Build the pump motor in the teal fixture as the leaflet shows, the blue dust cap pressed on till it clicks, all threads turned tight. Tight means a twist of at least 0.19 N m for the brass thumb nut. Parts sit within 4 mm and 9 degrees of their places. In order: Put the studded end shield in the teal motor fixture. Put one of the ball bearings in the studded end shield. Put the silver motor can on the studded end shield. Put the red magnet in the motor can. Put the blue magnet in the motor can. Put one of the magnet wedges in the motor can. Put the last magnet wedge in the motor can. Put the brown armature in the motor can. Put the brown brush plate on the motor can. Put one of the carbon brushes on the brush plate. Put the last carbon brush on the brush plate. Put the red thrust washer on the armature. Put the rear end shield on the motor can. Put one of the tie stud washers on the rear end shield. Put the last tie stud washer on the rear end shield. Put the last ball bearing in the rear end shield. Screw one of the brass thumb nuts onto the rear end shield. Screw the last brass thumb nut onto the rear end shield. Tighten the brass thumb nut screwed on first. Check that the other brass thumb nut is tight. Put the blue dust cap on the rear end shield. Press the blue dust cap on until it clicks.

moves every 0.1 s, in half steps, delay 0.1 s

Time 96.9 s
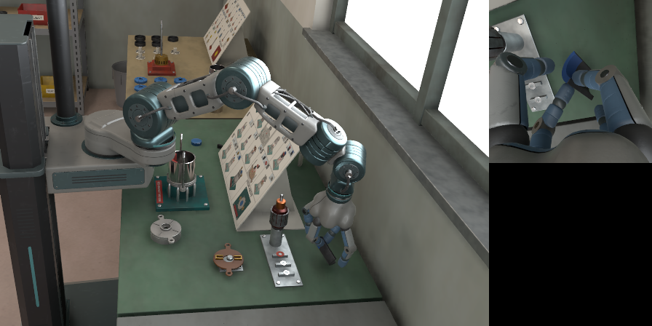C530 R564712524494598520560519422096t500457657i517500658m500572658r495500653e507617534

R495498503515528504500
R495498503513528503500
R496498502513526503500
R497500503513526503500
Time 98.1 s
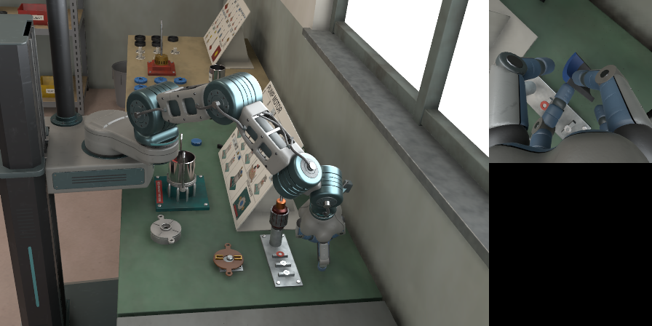C530 R562712527513587548508547412096t500457657i517500658m500572658r495500653e502621522

R493502505514526496500
R495502503510516498500
R499500502
hold
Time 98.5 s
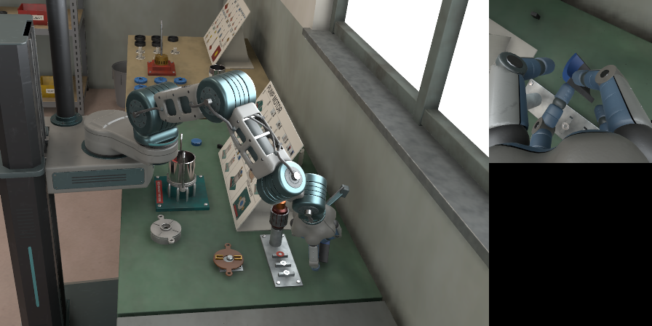C530 R561713528524582553495555417096t500457657i517500658m500572658r495500653e499619520

hold
R500506500
R500512500
R500510497
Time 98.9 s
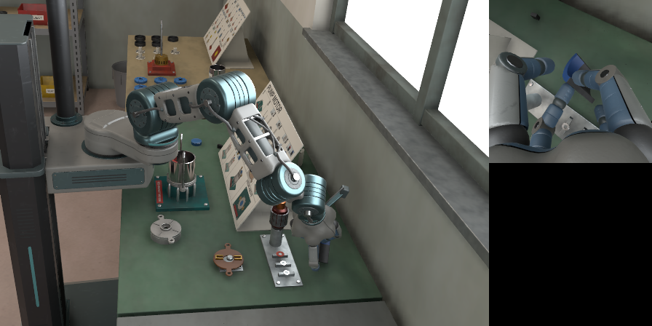C530 R561713528524582553495555417096t500457657i517500658m500572658r495500653e499620520

R499506494
R498504490
R499504489
R499502489
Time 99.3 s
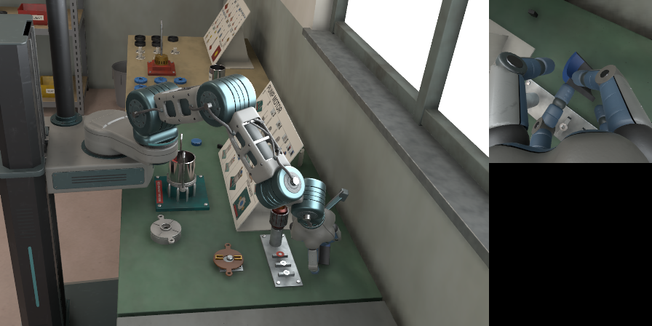C530 R561715527524582553495555417096t500457657i517500658m500572658r495500653e499621519

R499502489
R499504489500502500500
R499504489
R499504489
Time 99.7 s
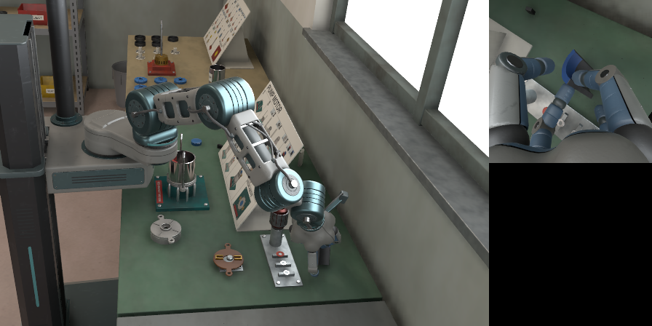C530 R560715525524581553495555417096t500457657i517500658m500572658r495500652e498622518

R499504489
hold
hold
hold
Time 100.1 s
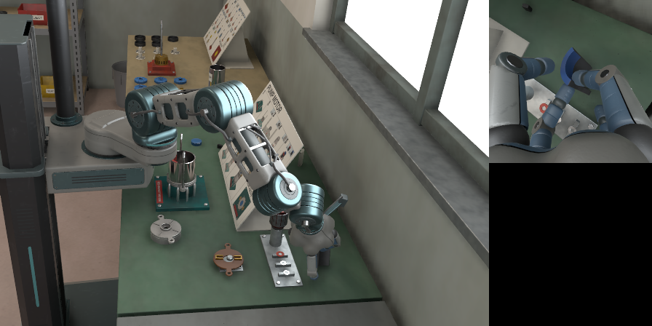C530 R560715522525581553494555417096t500457657i517500658m500572658r495500652e498624516

R501502496496500502500
R502504491495500503500
R502504491495500503500
R500504490495502503500
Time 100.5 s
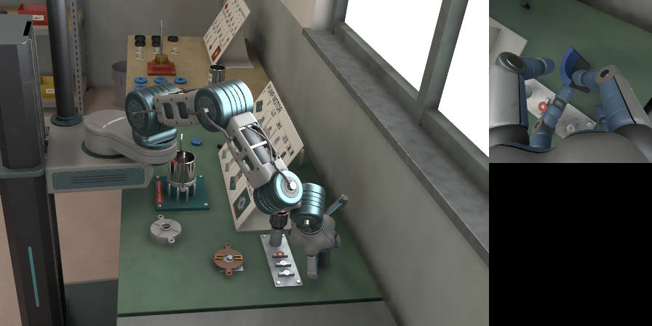C530 R560716521524583551494554416096t500457657i517500658m500572658r495500652e498623517

R499504492493502505500
R501504493493500505500
R502504491493500505500
R500504490493502505500
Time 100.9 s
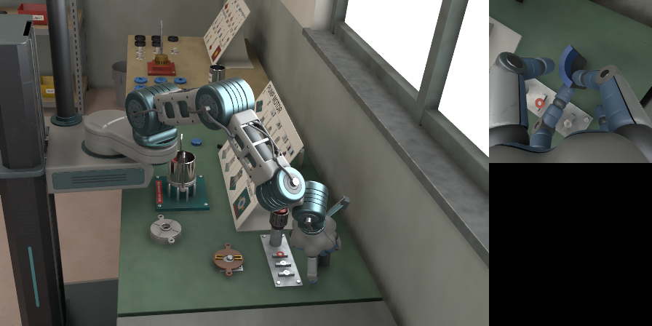C530 R560716519522585547492550414096t500457657i517500658m500572658r495500652e498622518

R502506491493502505500
R502506491493500505500
R502506491493500505500
R501506493496500505500
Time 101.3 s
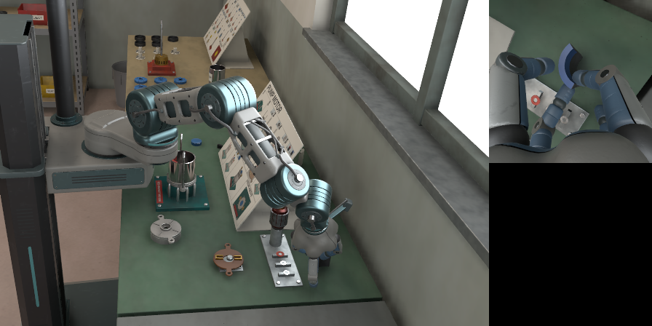C530 R560717517519588543489546412096t500457657i517500658m500572658r495500652e499622519

R501504496497500503500
hold
hold
Ri505500500r494500501
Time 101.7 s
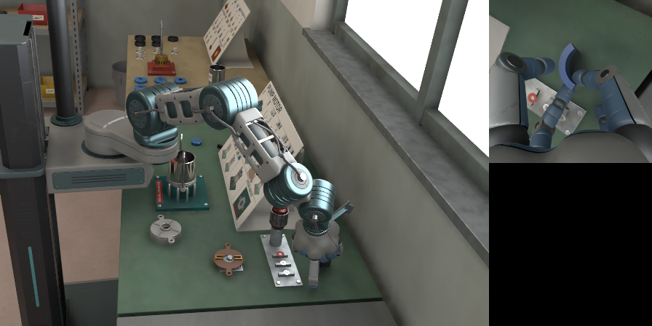C530 R560718516517589541488544411096t500457657i517500658m500572658r495500652e500623519

Rr495500500
Ri505500500r495500500
Ri505500500r495500500
Ri505500500r494500501
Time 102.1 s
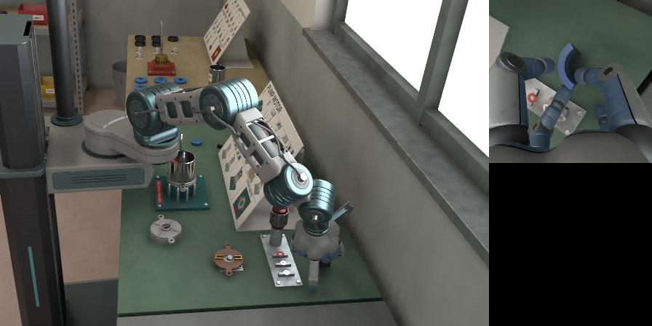C530 R560718516517589541488544411096t500457657i522500658m500572658r491500652e500623519

Ri506500500r492500503
Rr490500504
Rr490500504
Rr491500503
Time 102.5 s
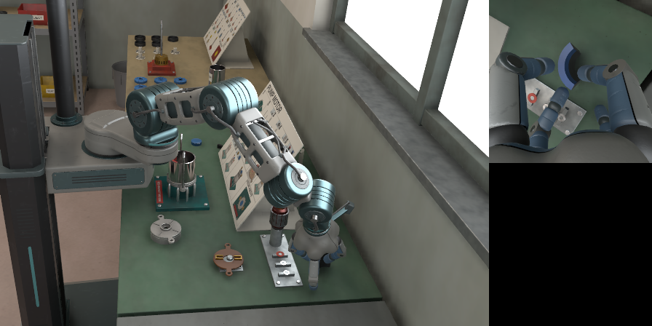C530 R560718516517589541488544411096t500457657i528500658m500572658r482500655e500623519

Rr491500502
hold
hold
R500470500495502503500
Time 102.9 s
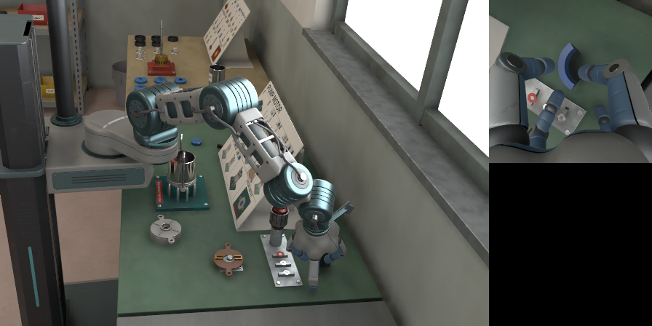C530 R560718516517589541488544411096t500457657i528500658m500572658r472500657e500623519

R502446501488500506500
R502450507485492506500
R504472508485482506500
R504484508485478506500
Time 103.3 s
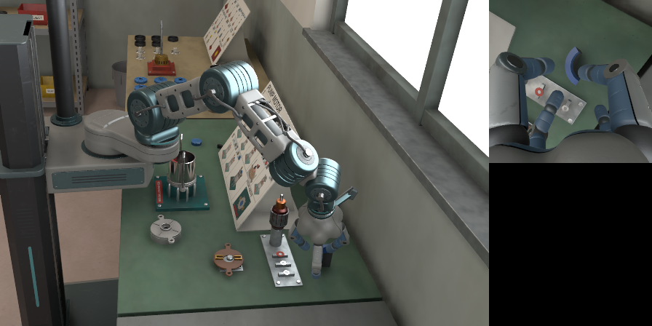C530 R560710516513593534490536407096t500457657i528500658m500572658r471500658e500616524

R505484509483476505500
R506482512483476505500
R505482509483478505500
R504484508483478505500
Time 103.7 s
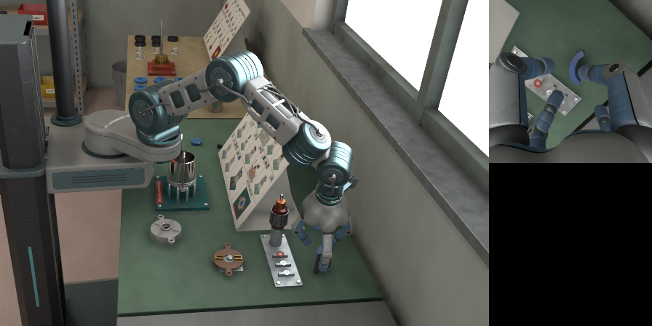C530 R561706518505597525506525403096t500457657i528500658m500572658r471500658e502612531

R505484509483478505500e504484529
R507484511483478505500
R502484507483476505500
R499488507487472500500
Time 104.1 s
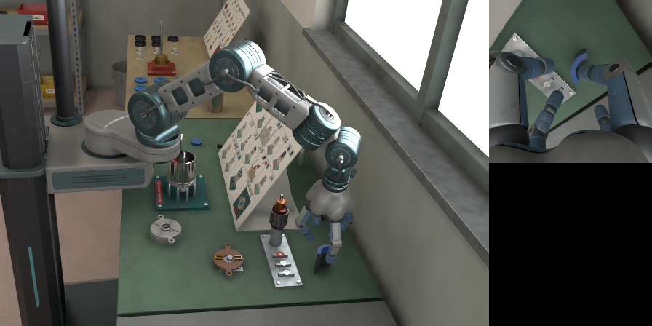C530 R562704519499599515519515403096t500457657i528500658m500572658r471500658e504609538

R499492507491470498500
R496494502494468498500
R496496502494468498500
R496496505495468496500
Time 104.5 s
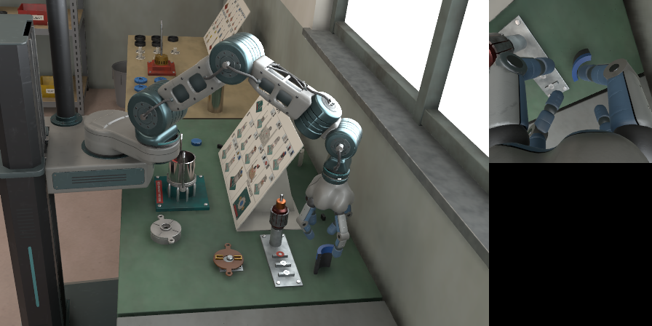C530 R561701520498600507543507410096t500457657i528500658m500572658r471500658e503606542

R497496503495468496500
R496494502496468499500
R495494503496468499500
R496494505495468496500
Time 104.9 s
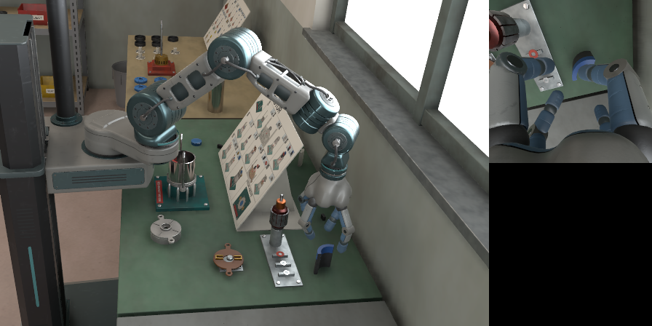C530 R560700521498600503563503423096t500457657i528500658m500572658r471500658e502604543

R497496503495470496500
R499498502497480497500
hold
hold
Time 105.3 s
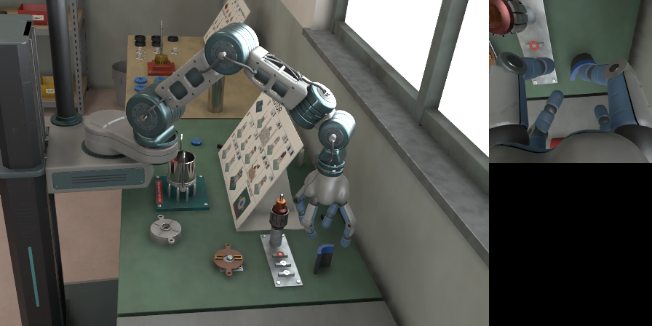C530 R560700521501600500576500435096t500457657i528500658m500572658r471500658e500602545

hold
R499486502
R499470502
R500464500
R501466498
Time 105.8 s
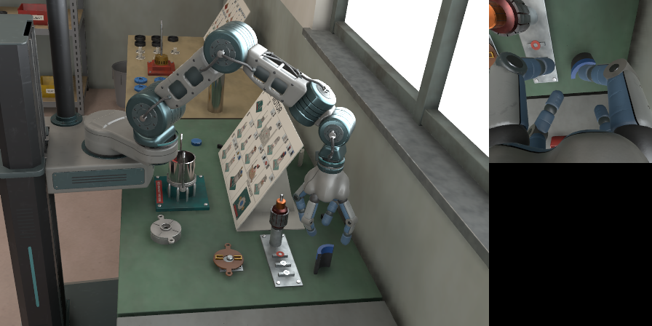C530 R560697521501600500576500435096t500457657i528500658m500572658r471500658e499601545

R500480500
hold
hold
hold
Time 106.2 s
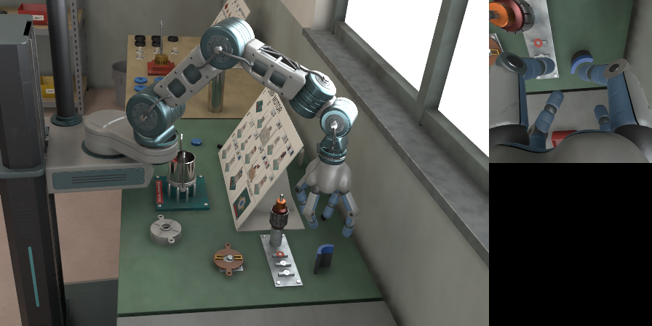C530 R560692521501600500576500435096t500457657i528500658m500572658r471500658e498599546

R500500500499500502500t500497501i505500501m500502500r495500502
Rt500485504i528500505m500507501r480500505
Rt500467504i558500501m500514501r436500499
Rt500458500i580500486m500518500r424500489
Rt500466496i564500482m500515499r433500482
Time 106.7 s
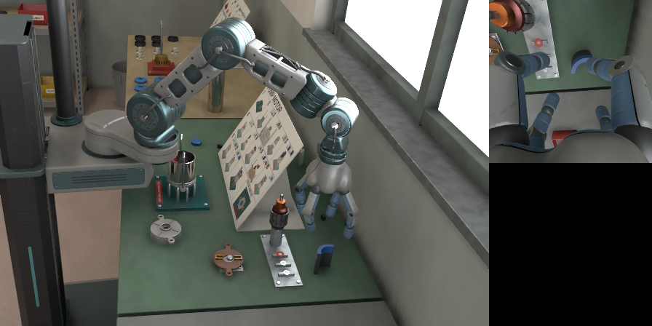C530 R560692521500600500576500435109t500448660i542500661m500576658r461500661e498600546

Rt500480496r461500482
Ri516500490r481500488
Rt500497499i512500491r488500491
Ri510500492r492500494
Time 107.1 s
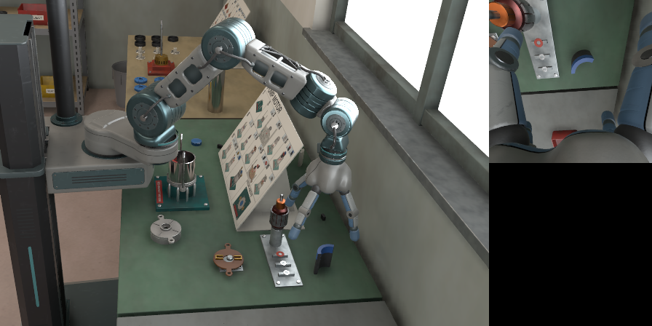C530 R560692521500600500576500435161t500407658i614500646m500593657r385500645e498600546

R500496500500488500500t500512500m500488500r494500495
R500490500500466500500
R500486500500446500500t500511500m500489500
R500488500502430501500t500510499m500490499
